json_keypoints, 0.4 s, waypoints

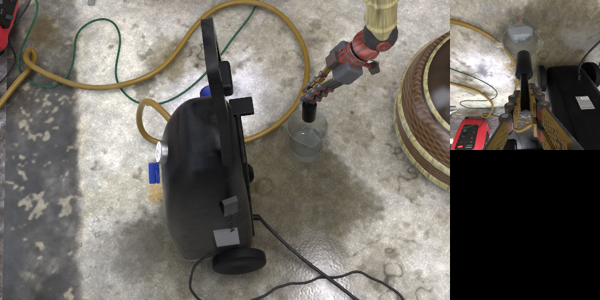R 395 -384 333, 39 -42 -82, 73 68 1, 14. Camera 1237 128 1918, -32 -33 -89, -61 79 -7
{"arm": {"points": [347.1, -334.6, 431.8, 381.9, -396.1, 333.3, 407.1, -372.8, 333.6]}}

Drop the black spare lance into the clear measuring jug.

{"arm": {"points": [346.1, -340.9, 295.8, 385.0, -398.8, 197.6, 399.7, -385.3, 197.5]}}
